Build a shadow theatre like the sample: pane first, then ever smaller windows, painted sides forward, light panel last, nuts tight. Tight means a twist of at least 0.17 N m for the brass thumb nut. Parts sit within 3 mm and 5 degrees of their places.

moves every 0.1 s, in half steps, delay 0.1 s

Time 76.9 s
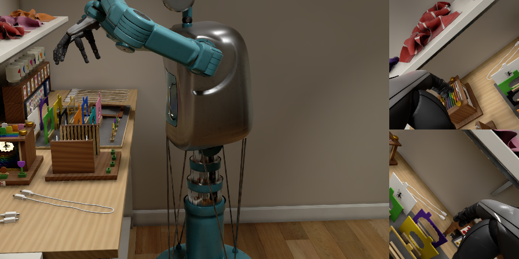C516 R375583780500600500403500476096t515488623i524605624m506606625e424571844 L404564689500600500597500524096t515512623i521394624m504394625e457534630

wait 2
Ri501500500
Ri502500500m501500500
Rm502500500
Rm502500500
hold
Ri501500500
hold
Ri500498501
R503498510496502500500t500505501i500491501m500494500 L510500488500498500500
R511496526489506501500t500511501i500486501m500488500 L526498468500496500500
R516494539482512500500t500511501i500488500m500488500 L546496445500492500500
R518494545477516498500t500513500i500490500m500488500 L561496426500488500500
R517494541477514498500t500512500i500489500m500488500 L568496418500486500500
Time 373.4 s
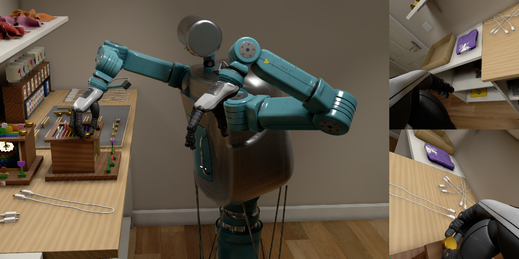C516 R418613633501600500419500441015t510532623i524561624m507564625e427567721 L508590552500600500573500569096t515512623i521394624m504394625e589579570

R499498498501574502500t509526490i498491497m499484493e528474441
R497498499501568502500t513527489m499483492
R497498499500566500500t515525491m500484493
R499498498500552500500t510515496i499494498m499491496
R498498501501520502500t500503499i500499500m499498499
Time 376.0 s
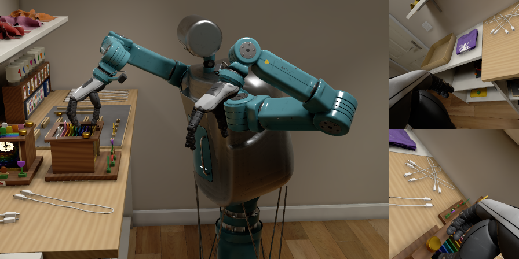C516 R414604643500600500405500469033t515523624i524570626m507571626e430560724 L508590552500600500573500569096t515512623i521394624m504394625e589579570

R460510602500508500500e485514598
R461514603500508500500e491516597
R463518602502510499500e497518596
R462518601502510499500e505520592
R459520600502510499500e509524588
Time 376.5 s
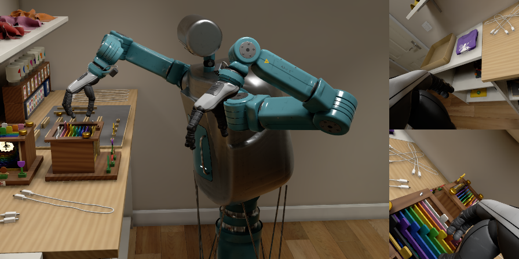C516 R405607668500600500403500476033t515523624i524570626m507571626e429564751 L508590552500600500573500569096t515512623i521394624m504394625e589579570

R457520601500512500500e515526587
R459518600500512500500
R459522600502512499500
R458522598502512499500
R458522598500512500500
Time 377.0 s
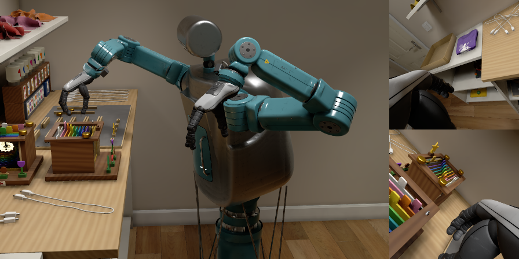C516 R395613695500600500401500486033t515523624i524570626m507571626e435573773 L508590552500600500573500569096t515512623i521394624m504394625e589579570

R458522598500512500500e535528563
R456522599501512502500e537524560
R458522598501514502500
R459524600502514499500
R457524601502512499500
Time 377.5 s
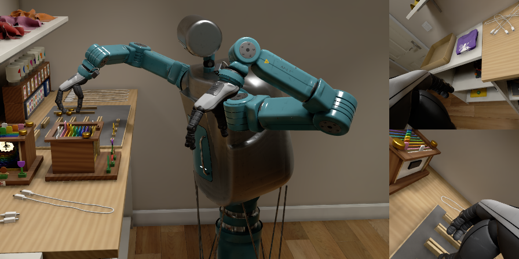C516 R384619722500600500400500498033t515523624i524570626m507571626e445581788 L508590552500600500573500569096t515512623i521394624m504394625e589579570

R456522599500512500500
R458520598501512502500
R458522598501512502500
R458522598500512500500
R459524600500512500500
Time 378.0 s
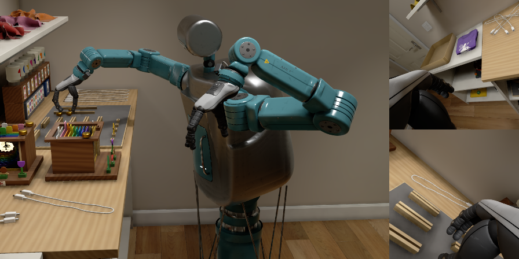C516 R374625749500600500400500509033t515523624i524570626m507571626e453587796 L508590552500600500573500569096t515512623i521394624m504394625e589579570

R459522600501512502500
R459522600501512502500
R458522598500510500500e503500505
R458524598500510500500e496498497
R456522599501510502500e490498494
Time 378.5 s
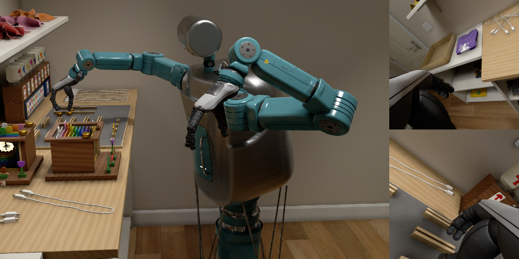C516 R363631776501600499402501519033t515523624i524570626m507571626e455588798 L508590552500600500573500569096t515512623i521394624m504394625e589579570

R458522598501508502500
R462520592501506502500
R466520583
R473514561501502502500
R483508540
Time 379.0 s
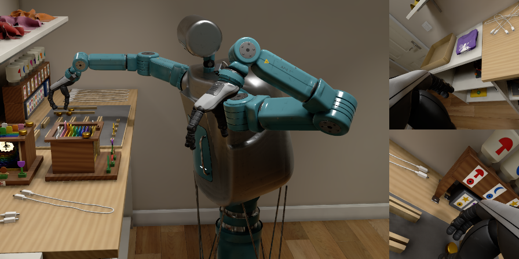C516 R354637800500600499403500524033t515523624i524570626m507571626e449589793 L508590552500600500573500569096t515512623i521394624m504394625e589579570

R492504520
hold
hold
hold
R500516500
R499530498
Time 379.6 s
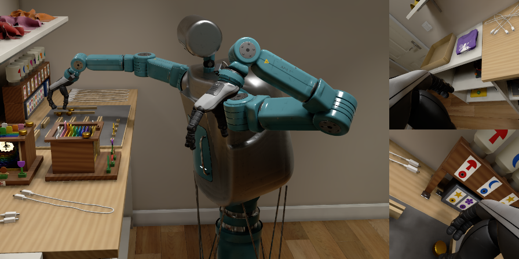C516 R352638804500600500403500525033t515523624i524570626m507571626e448590792 L508590552500600500573500569096t515512623i521394624m504394625e589579570

R499536498
R499530498
R502518499
hold
hold
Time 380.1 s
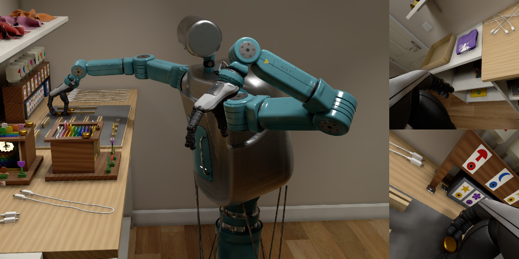C516 R352645804500600500403500525033t515523624i524570626m507571626e448591793 L508590552500600500573500569096t515512623i521394624m504394625e589579570

Rt501503500i500496500m500497500
Rt501506500i500494500m500494500
Ri500494500
Rt500505500i500494500m500494500
Rt500504500i500494500m500494500
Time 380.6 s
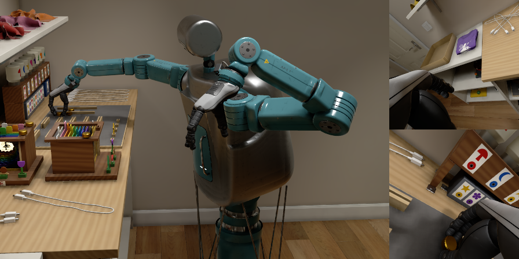C516 R352645804500600500403500525021t515528624i524564626m507565626e448591793 L508590552500600500573500569096t515512623i521394624m504394625e589579570

Rt500504500i500494500m500494500
Rt500503499i500498499m500498499
Rt501510497i499497498m499497498
Rt501516495i499495498m499495497
Rt501516495i499493498m499493497
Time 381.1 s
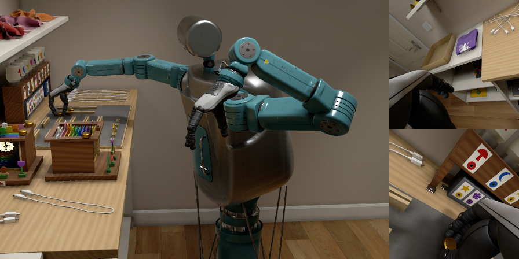C516 R352645804500600500403500525017t516530624i524562625m506563626e448591793 L508590552500600500573500569096t515512623i521394624m504394625e589579570

R500496500i499492498m500492497
R500482500
R500466500
R500458500
R500464500
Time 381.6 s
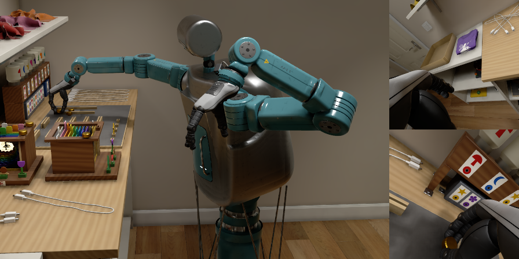C516 R352638804500600500403500525016t515531624i524561626m506563626e448590793 L508590552500600500573500569096t515512623i521394624m504394625e589579570

R498478501
hold
hold
hold
R510494475
R518488448500498500500
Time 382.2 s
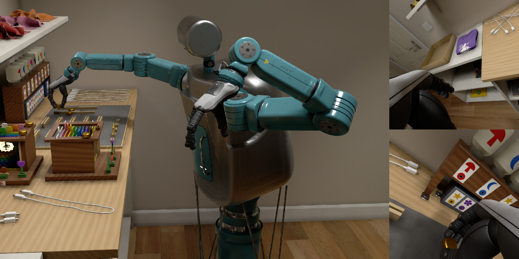C516 R353636802500600500403500525016t515531624i524561626m506563626e449589793 L508590552500600500573500569096t515512623i521394624m504394625e589579570

R525478422500492500500
R532474405500484500500
R535472397499480498500e515492512
R536472396499476498500e508488507
R536474394499474498500
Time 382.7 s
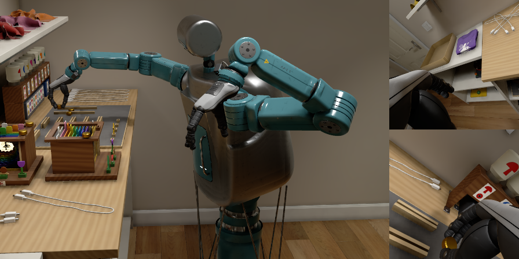C516 R359630780500600500401500513016t515531624i524561626m506563626e454588797 L508590552500600500573500569096t515512623i521394624m504394625e589579570

R536474394499472498500
R534472395500472500500
R535472397500470500500
R534472395499468498500
R536474394499468498500e477480482
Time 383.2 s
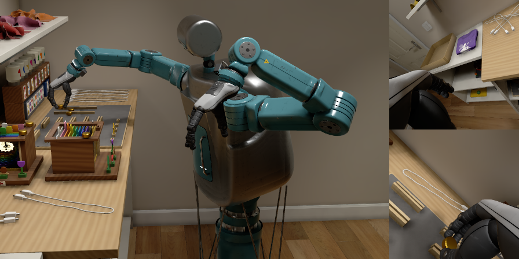C516 R368623752500600501401500487016t515531624i524561626m506563626e451586795 L508590552500600500573500569096t515512623i521394624m504394625e589579570

R536474396499468498500e477476478
R535472397498468501500
R534472395500468500500
R534474395499470498500
R536474394499470498500
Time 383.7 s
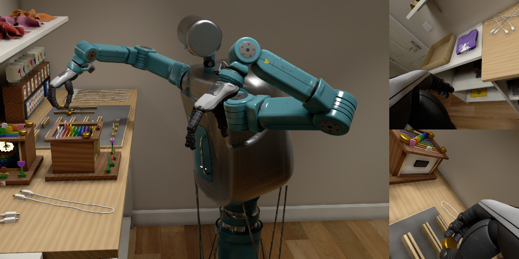C516 R377615723500600501409500458016t515531624i524561626m506563626e444580787 L508590552500600500573500569096t515512623i521394624m504394625e589579570

R534472395498470501500e467472454
R534472395498472501500e469468448 Le501496502
R535472397499474498500e468470442
R535476397499474498500e469476440
R534478395498476501500i498491497e471476434
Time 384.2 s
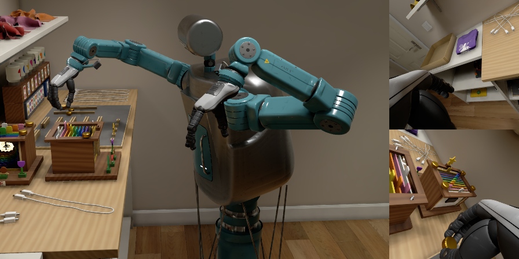C516 R385608695501600500423501436016t515531624i524561626m506563626e435573773 L508590552500600500573500569096t515512623i521394624m504394625e589579570

R535488401498480501500e474480437
R529502413500484500500
R517520446500490500500
R506530477
R502520495
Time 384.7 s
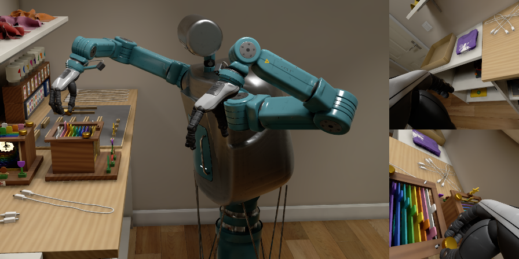C516 R392610674500600500433500426016t515531624i523561625m506562625e429571761 L508590551500600500573500569096t515512623i521394624m504394625e589579570

hold
hold
hold
R500508500
R501514497
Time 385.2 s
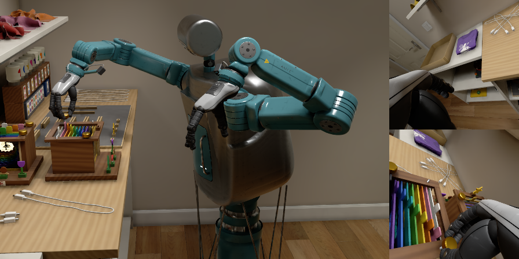C516 R392610673500600500433500426016t515531624i523561625m506562625e429571761 L508590552500600500573500569096t515512623i521394624m504394625e589579570

R501514497
R500510500
R500506500
hold
hold
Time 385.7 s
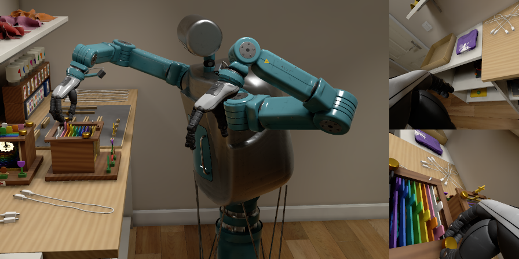C516 R392613673500600500433500426016t515530624i523561625m506562625e429572761 L508590552500600500573500569096t515512623i521394624m504394625e589579570

R500502500500512500500t501513497i499493498
R500500500500528500500t501510497i499494498m500494497
R500502500502560499500t501509498i499495499m500495498e502472477
R501502502501588497500t501507499i499496499m500496499
R503500501500604500500t501506499i500497499
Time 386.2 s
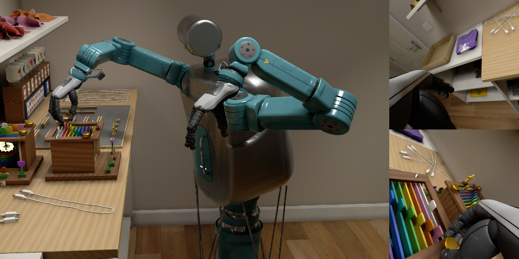C516 R392613673501600500409500458017t515530624i524561626m507563625e429568756 L508590552500600500573500569096t515512623i521394624m504394625e589579570

R502502499500606500500t501505499m500496499e499460415
R502502499502606499500t501504499m500496498
R502502499502608499500t501502500i499498500m500498499
R504502498502608499500t500501500i500499500m500499500e510480393
R504502498503592501500t500500499i500501500m500501500e528462405
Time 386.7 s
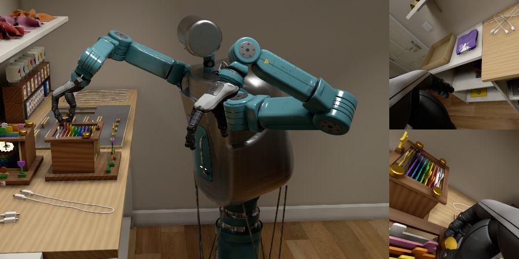C516 R392613673500600500420501559019t515529625i524562626m507564626e429560731 L508590552500600500573500569096t515512623i521394624m504394625e589579570

R504500498501516502500t500499500i500501500m500501500
R503500501500436500500t500498500i500502500m500501500e503484555
R502500504499396498500t500497501i500502500m500501500
R501500502499388498500t500496500i499504500m500503500
R500500500500386500500t500497500i499503499
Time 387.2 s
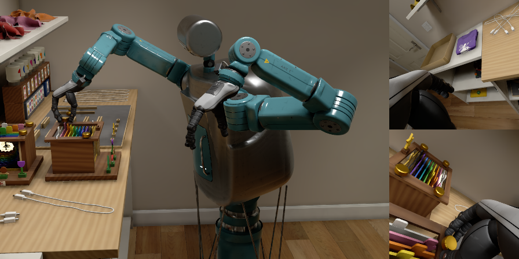C516 R392613673500600500400500509025t515527625i524566626m507567626e430558743 L508590552500600500573500569096t515512623i521394624m504394625e589579570

R500500500500386500500t501502499i499498499m499498499
R498500501500392500500t501508499i500494499m499495499
R498500501499402498500t500503500i500498500m499496499e500542556
R498500501497466499500t500503499m500498499
R500500500498544501500t501509498i499497499m500495498
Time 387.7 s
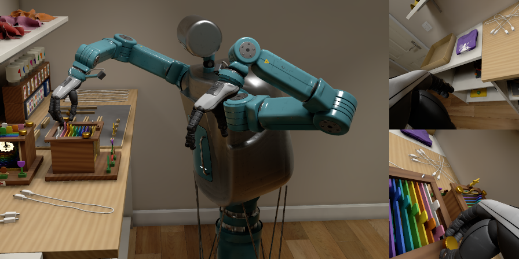C516 R392613673500600500424500435020t515529624i524564625m506565625e430567760 L508590552500600500573500569096t515512623i521394624m504394625e589579570

R502500499500592500500t501515495i499493497m500493497e502456443
R501498497500610500500t502515495i499492497
R499498498500616500500t502513496i499493498
R499498498501616502500i499492498m500492497e502472391
R499498498503614501500t501506498i499497499m500496499
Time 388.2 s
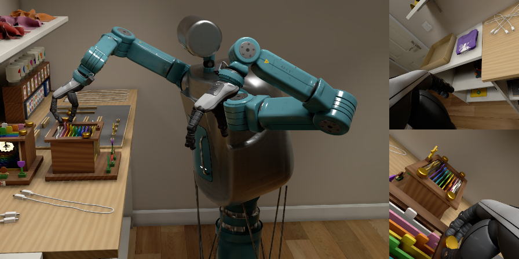C516 R392614673501600499403501523016t514532623i524563625m506564624e430558740 L508590552500600500573500569096t515512623i521394624m504394625e589579570

R500498500503614501500t500501500i500501500m500501500e510494392
R502498499501558502500t500499500
R502498499501468502500t500499500i500502500m500502500
R501498502500406500500
R501498502500388500500t500499500e496508606
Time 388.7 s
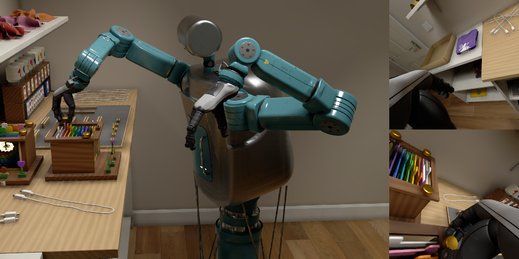C516 R392613673500600500407500537021t514530624i524565625m506566625e430557735 L508590552500600500573500569096t515512623i521394624m504394625e589579570

R501500502500388500500
R499500503500388500500t501498501i500501501
R499500503499388498500i500499501m500501501e501540585
R498500501499392498500t502509498i499496499m500495499
R497498499498434501500t502522493i499490497m500490496
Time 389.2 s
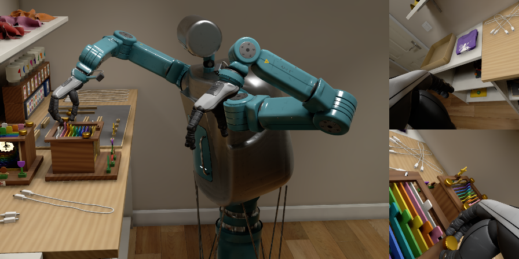C516 R392613673500600500420501440021t515529624i524565625m506566625e430566759 L508590552500600500573500569096t515512623i521394624m504394625e589579570

R498502501500516500500t502525491i498489496m499487495
R499500498502580499500t501521493i499492498m499491497
R499500498500606500500t500518494e503450427
R498500501501612502500t501517494i499494498m500492497
R498500501501614502500t501515495i499495498m500493497
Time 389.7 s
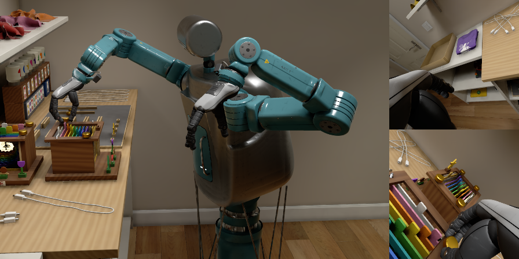C516 R392613673500600500400500494016t515532624i524563625m506564625e430559747 L509590552500600500573500569096t515512623i521394624m504394625e589579570

R498500501500614500500t501510497i499497499m500495498e504480394
R500500500500614500500t500502500i500499500m500499500
R501500502501586502500t500499500i500501500m500501500
R501500502501502502500t500499500i500501500m500501500
R501500502500426500500t500498500i500502500m500502500e499492568
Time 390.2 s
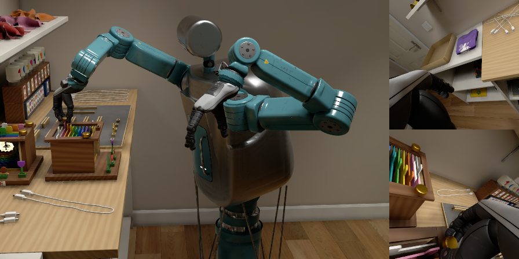C516 R392613673500600500416500554020t516530624i524565625m506566625e430558728 L508590551500600500573500569096t515512623i521394624m504394625e589579570

R502500504499392498500
R501500502500386500500i500501500
R500500500500384500500e498530605
R500498500500386500500t499501500i500498500m500496500
R500498500498390501500t500504499i500499500m500498499
